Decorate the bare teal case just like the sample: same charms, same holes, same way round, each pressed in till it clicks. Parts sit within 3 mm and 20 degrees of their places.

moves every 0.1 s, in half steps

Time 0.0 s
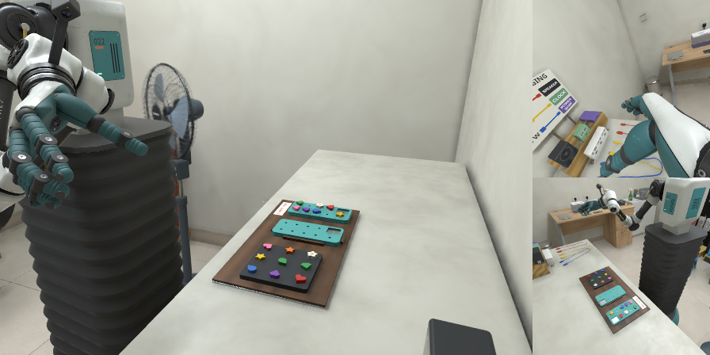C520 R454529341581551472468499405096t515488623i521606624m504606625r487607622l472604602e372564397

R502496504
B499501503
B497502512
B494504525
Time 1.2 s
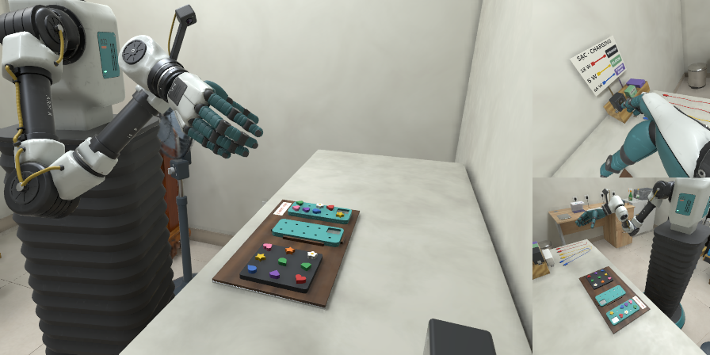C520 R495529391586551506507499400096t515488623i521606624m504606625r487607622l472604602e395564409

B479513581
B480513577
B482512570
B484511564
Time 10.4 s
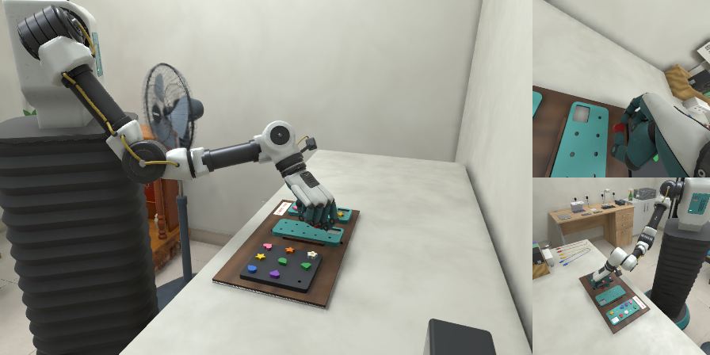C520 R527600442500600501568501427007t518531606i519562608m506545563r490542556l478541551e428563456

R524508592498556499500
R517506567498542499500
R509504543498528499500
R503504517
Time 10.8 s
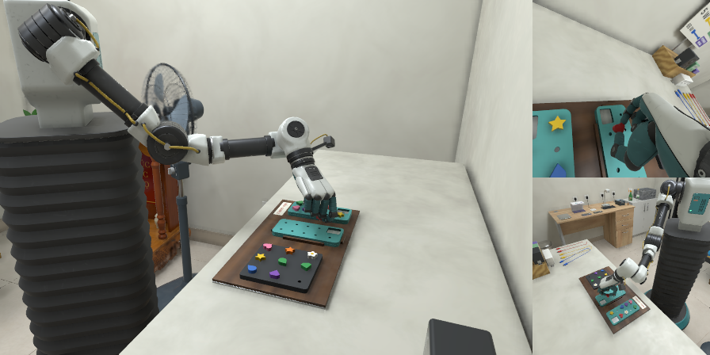C520 R530601454500600500547500412007t518531606i519562608m506545563r490542556l478541551e437556472

R498506506500504500500
R497504501
hold
hold
hold
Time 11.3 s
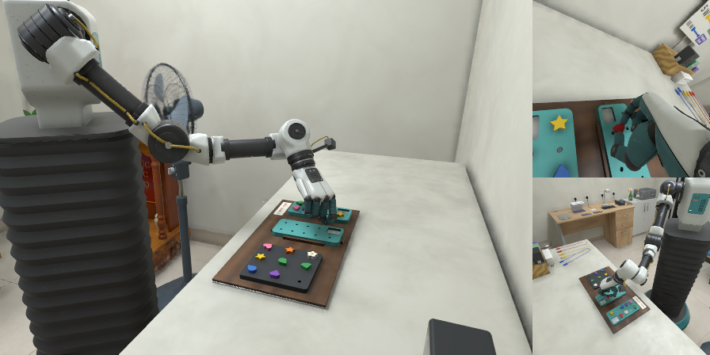C520 R530603454500600500546500411007t518531606i519562608m506545563r490542556l478541551e438555473

hold
hold
R496496499
hold
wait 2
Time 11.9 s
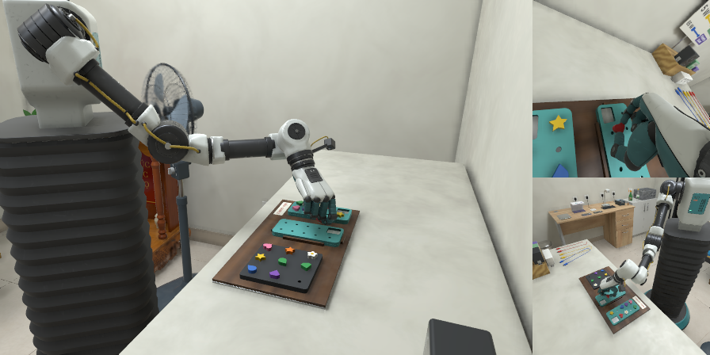C520 R530603454500600500546500411007t518531606i519562608m506545563r490542556l478541551e438556473

R498498503500510500500i500495498r500501500
R497502505500518500500t500502499i500496499l500500501
R497508505500514500500m500500501r500500501
R496512502m500500502r500499502l501500502
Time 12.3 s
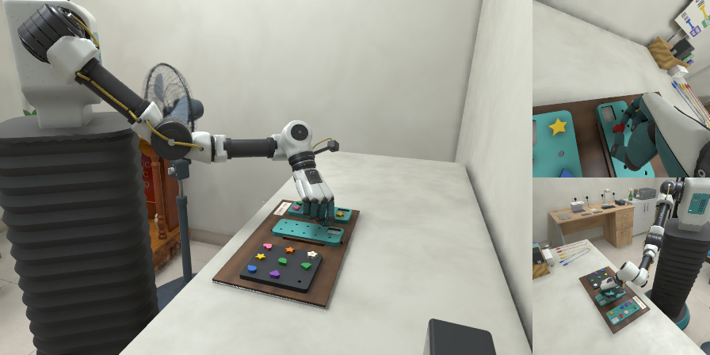C520 R530604455500600500539500408007t518531607i518562608m506545564r490543557l478541552e439554474

R497512501m500500503l501499502
R497510501t500501499r500499502
R497506501
R497506501i501497499m500499501l500500501
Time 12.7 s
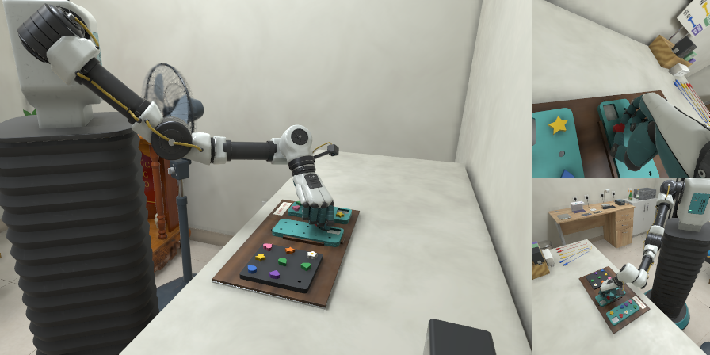C520 R530607455500600500539500408007t518531607i518562608m506545566r490541559l479540553e439554474

hold
Rm500500501r500500501
Ri500497498m500500501
hold
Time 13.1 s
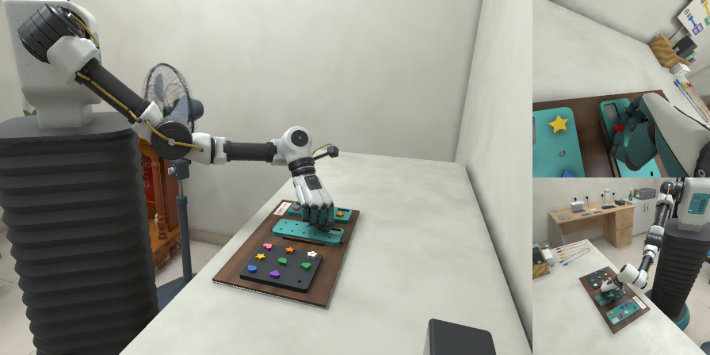C520 R530608455500600500539500408007t518531606i518562608m506544567r490541560l478541554e439554474

hold
Ri500498500
Rt500500501i500500501
Rt500498500i500502500
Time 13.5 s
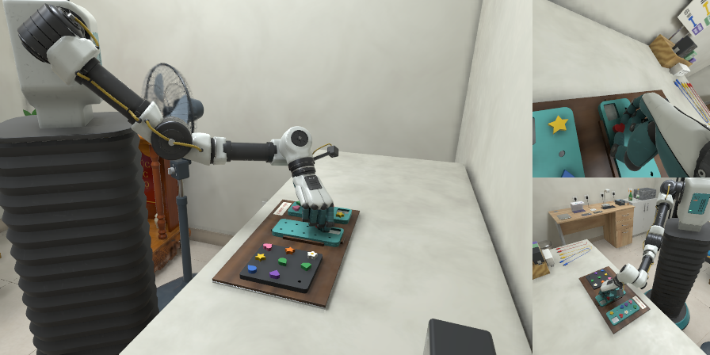C520 R530608454500600500539500408007t518531607i518562609m506544568r490541560l478541554e439554474

Rt500495501i500504500
hold
Rt500498500i500503500
Rm500500503r500500502l500500502
Ri500501499m500500505r500500503l500500503
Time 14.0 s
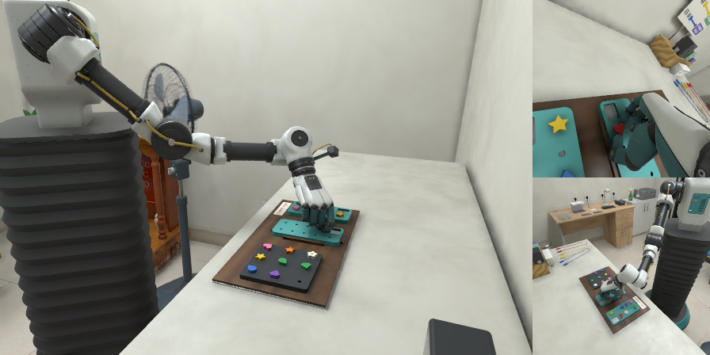C520 R530608454500600500539500408013t518527607i518567608m506544568r490541560l478541555e439554474

R497494501m500500505
R497488501m500500504r500500502
R497482501r500500502l500500501
R499476502
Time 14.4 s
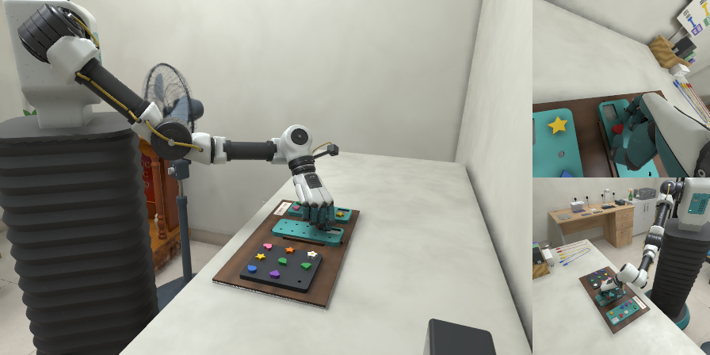C520 R530606454500600500539500408013t518527607i518567608m506544574r490541563l478541557e439554474

R497472498500496500500t499498500i499501500r500500502l500499501
R494468491500486500500r500499501
R490472476500470500500
R487478459500450500500r500499501l501500501
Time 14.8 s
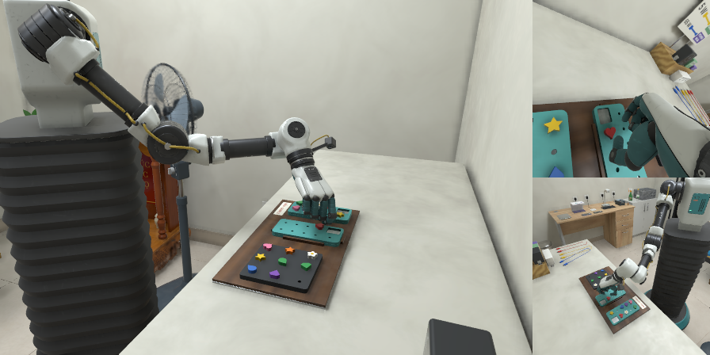C520 R529601452500600500548500412015t517525607i517568608m506544574r490541565l478540558e436557471

R483486444500434500500t500502499i500498499l501499501
R481488436500424500500t500503499i500497499m500500498r500500498l501500499
R481490433501420498500t500502499i500499499m499500500r499500500l500500501
R481492436501420498500t500502500i500498500m500500498r500500498l500500499
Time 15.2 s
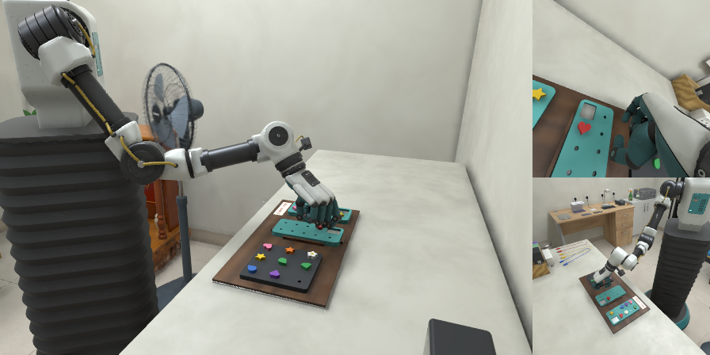C520 R526599440500600500584500446012t517527606i517566607m506544573r490540565l479539558e426564453

R479496435500420500500t501500500i500501500m500500501r500500501l500500501
R481498436500420500500t500501500i500498500m501500500r500501500
R481502436500420500500t500499500i500501500m500500502r500500501
R479504435500420500500t500501500i500498500m500500499r499500500
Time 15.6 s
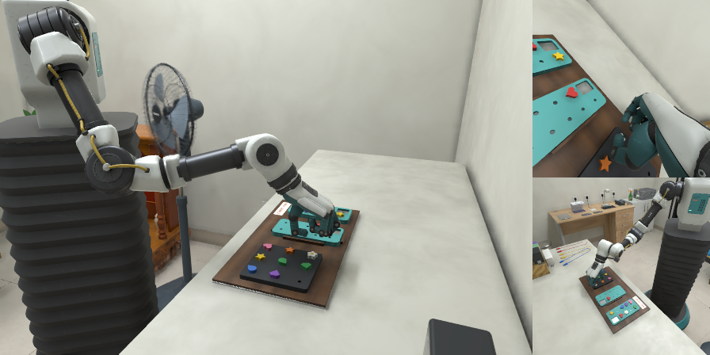C520 R523599428500600500600500492011t517528606i517566607m507544573r490541565l479539559e419560429

R481506436500424500500i500500501m500500501r500500501
R483510437502426501500
R485508448503438499500
R489504466501456498500
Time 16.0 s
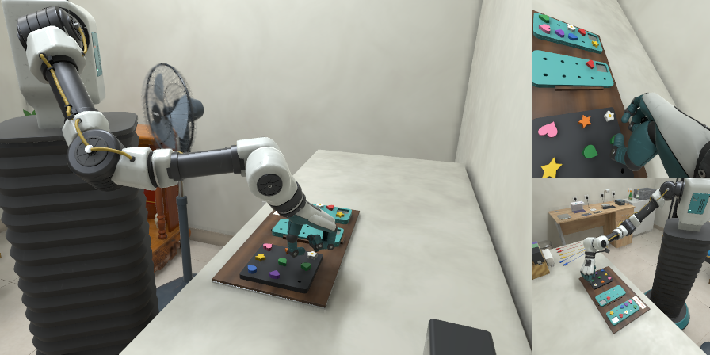C520 R520602414499600500588501547010t517529606i518566608m507543574r490540566l479539559e421550416

R493504483501476498500t500499500
R496506495500490500500
R496506499
hold
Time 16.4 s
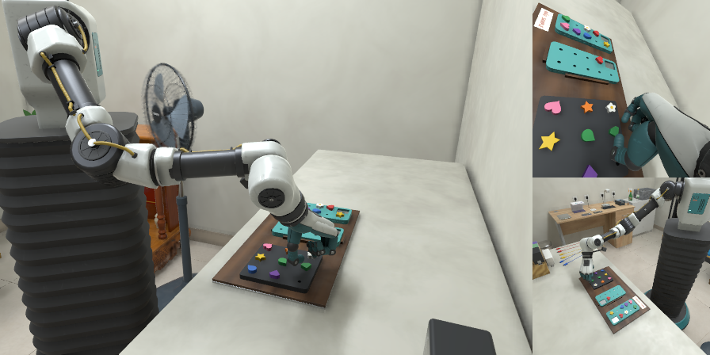C520 R519604411500600500582500557011t517528606i518566608m507543574r490541566l479539559e423548415

hold
hold
R498508503
R498518503
R498520503
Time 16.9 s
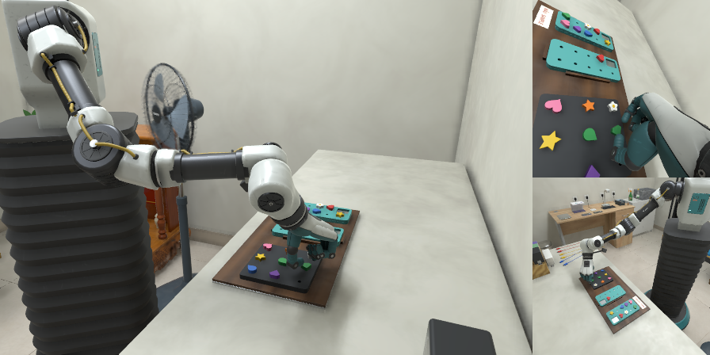C520 R519606411500600500582500557011t517528606i518566608m507543574r490541566l479539559e424548416

R499514502
R499508502
R497504501t500505500i500495500
hold
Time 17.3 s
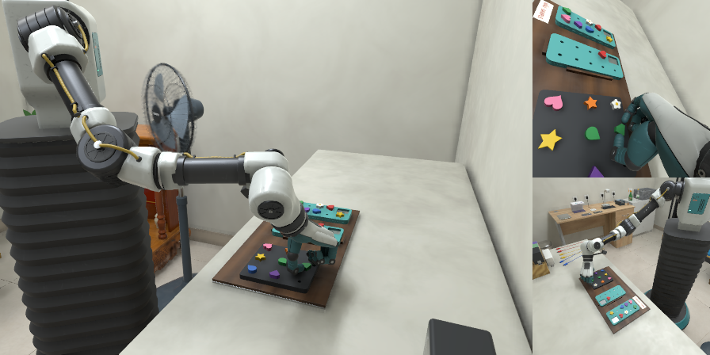C520 R519609412500600500582500557010t517529606i518565608m507543574r490541566l479539559e425549418

Ri500495500
Rt500499500i500495500
Ri500498499
Rt501502498i501497498m500500497r500500497l500500498
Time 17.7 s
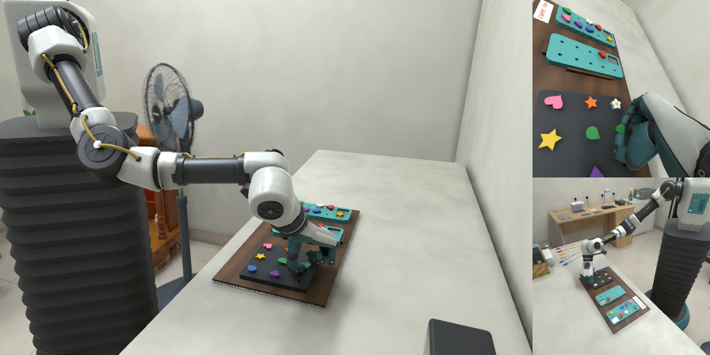C520 R519609411500600500582500557007t517530607i518560608m507543574r490541566l479539559e425549418

Rt501504498
R498492503t501505498i501496499m500500497r500500497l501500497
R498486503t500504499m500500497r500500497
R498478503m500500497r500500497l501501498
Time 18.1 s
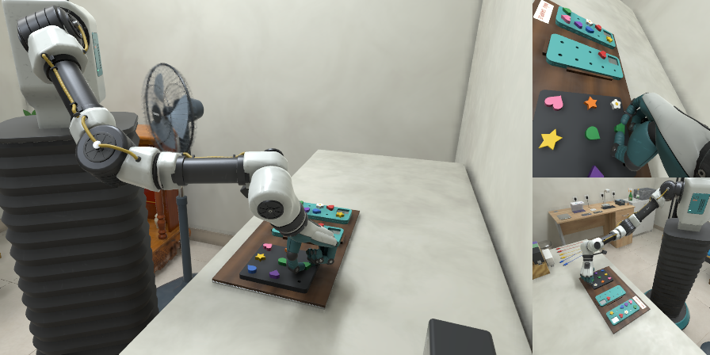C520 R519608411500600500582500557005t518532606i519560608m507544571r490540563l479539556e424549417

R498472503m500500497r500500497l500500498
R496466509500508500500m500500497r500500497l500500498
R495462518500520500500
R491470538500538500500m500500497r500501497l500501498
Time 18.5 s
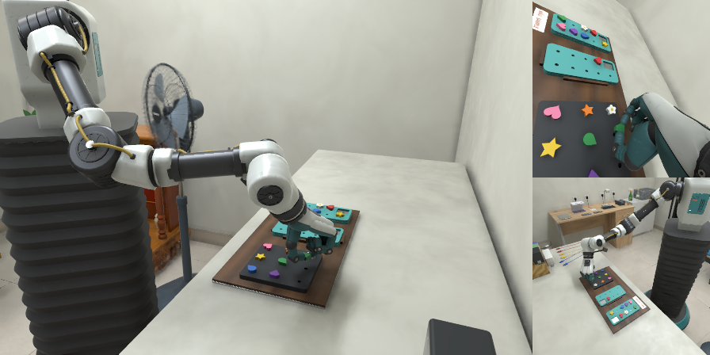C520 R519602413500600500586500552005t518532606i519560608m507544567r490540559l479540554e421549415

R490478554500556500500
R485486567500568500500m500500497l500501498
R487486571500574500500
R486490573500576500500m500501498r499501499l500501499
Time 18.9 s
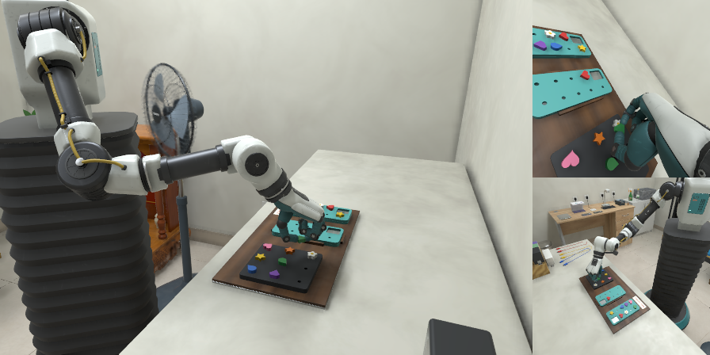C520 R516599425500600500599500511005t518532606i519560608m507544564r490541557l478541552e413558421

R488492570500574500500
R487494571500576500500
R488496570500576500500m500501500r500501499l500500499
R488500570499574502500
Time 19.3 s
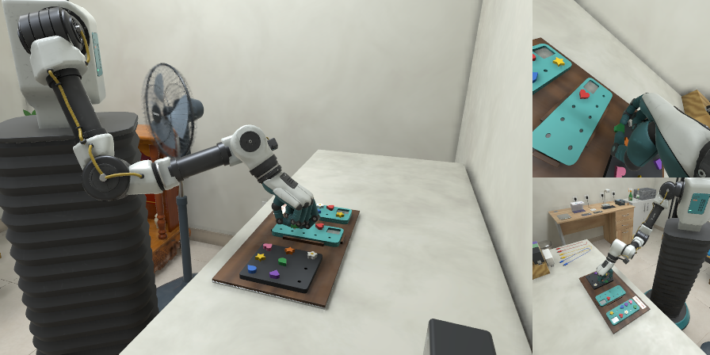C520 R514598439500600501591500459005t518532606i519560608m507545563r490542556l478542551e413569443

R488504570499574502500
R487504571499576502500
R487506571499576502500
R487508569499572502500
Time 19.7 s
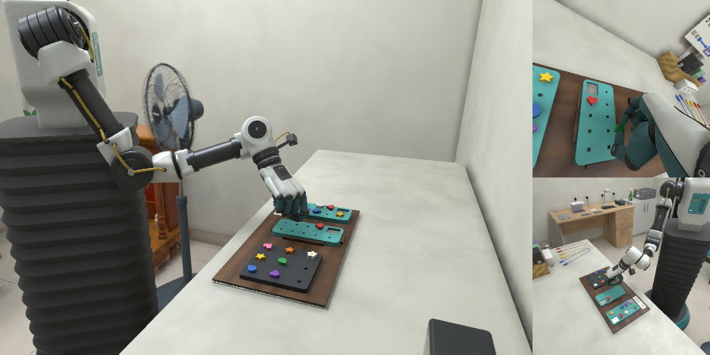C520 R512600452500600501559500419005t518532606i519560608m507545563r490543556l478542551e418569467

R488508563499566502500
R491506545500548500500
R494502530500532500500
R495504514
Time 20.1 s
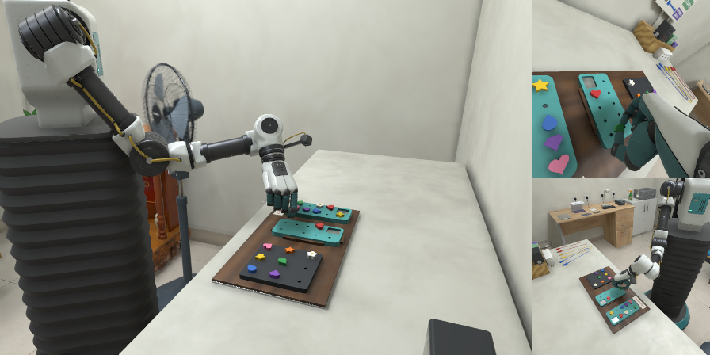C520 R510602462500600500527500404005t518532606i519560608m507545563r490543556l478542551e424565479

R497506505
R497506501500500500500
hold
hold
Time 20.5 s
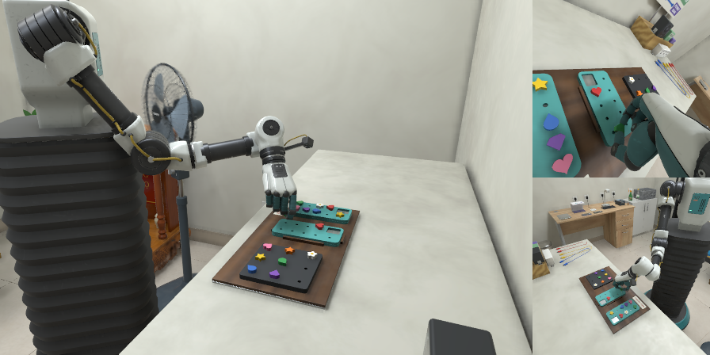C520 R510603463500600500525500403005t518532606i519560608m507545563r490543556l478542551e424565479

hold
R497506501500504500500t499502499
R494516501500506500500m500499501r500500501l501500501
R494516501i500496498m500499502
R497512501t500501499r500500502l501499502
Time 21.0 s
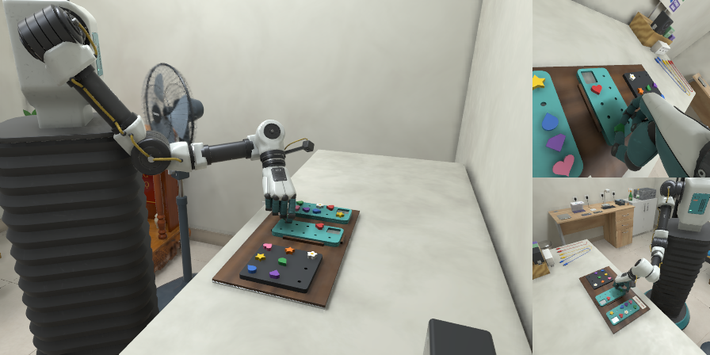C520 R509606463500600500522500402005t517532606i518560608m507544564r490543557l478542551e424565479

R499508502m500500502r500499502
R497506501m500500502l500499502
R497502501i501497498r500499502
Rm500500502
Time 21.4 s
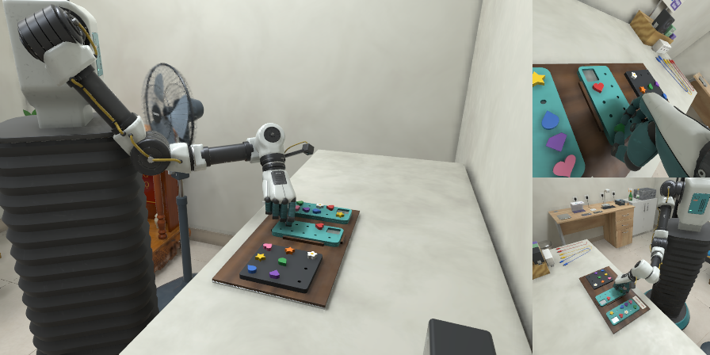C520 R510608462500600500522500402005t518532606i518560608m507544566r490542559l478540553e424565479

hold
Rl501500501
hold
Rt500501500i500498499
Rt500501500i500499500l500500499
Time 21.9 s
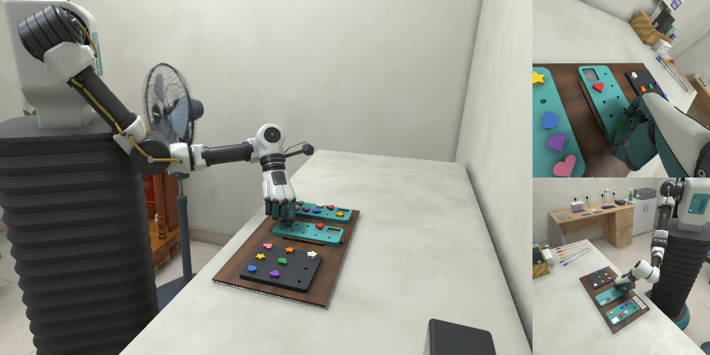C520 R510608462500600500522500402005t518532606i518561608m507544567r490541560l479540554e424565479

Rt500498500i500502500
Rt500496500i500504500
hold
hold
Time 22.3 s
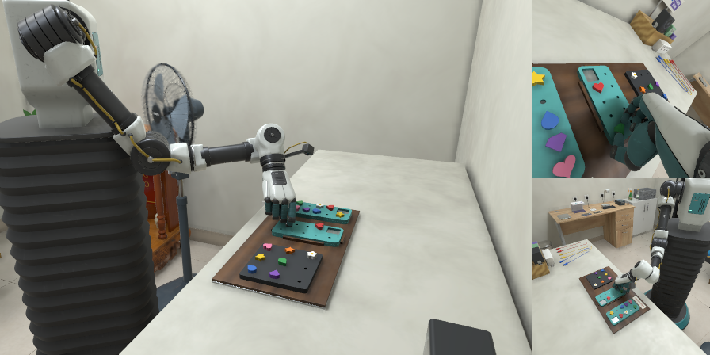C520 R510608462500600500522500402010t518529606i518564608m507544567r490541560l478540553e424565479

Ri500502500m500499503r500500502l500500502
Rm500499505r500500503l500500503
R498494503i499501500m500499505r500500503
R498490503m500500504l500500503
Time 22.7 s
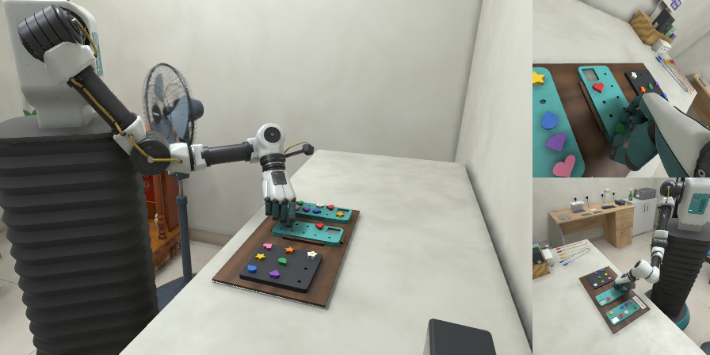C520 R509607462500600500522500402011t518528607i518566608m507543572r490541563l478540556e424565479

R499482502r500500502
R497476501r500500502
R496472495l500500501
R494468484500498500500r500500502
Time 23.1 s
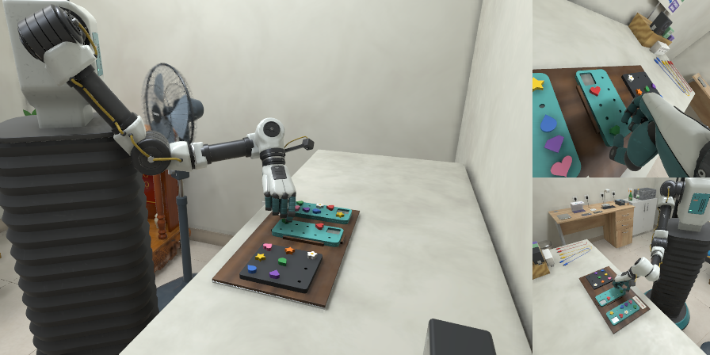C520 R509603462500600500522500403012t518528607i517566608m507543574r490541565l478540558e424565479

R492470458500492500500r500499501
R489476432500488500500r500499501l501499501
R485484409498486499500
R484488399498484499500
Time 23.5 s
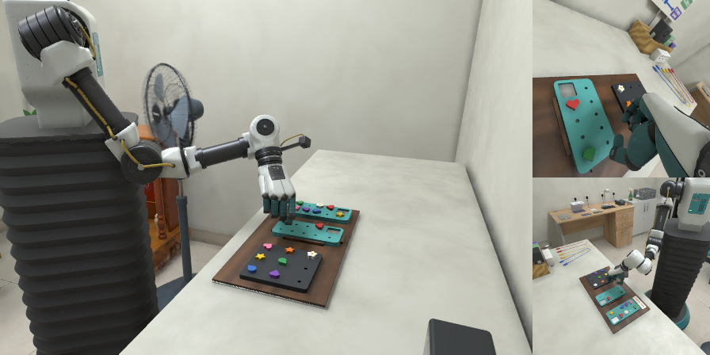C520 R507600447500600500530500405012t518528607i517566608m507543574r490540566l479539559e422567469

R482492395500482500500
R482494395500482500500
R482498395500482500500
R483502394498482499500
